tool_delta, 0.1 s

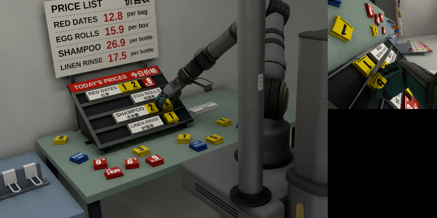R -25 487 1385, -30 83 47, -85 0 -53, 35, tips 13 14 104, 18 61 105, 3 62 105. Base. Camera 574, -2 34 94, 100 7 0

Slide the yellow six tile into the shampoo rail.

R500508500500500500487i500500500m500500500
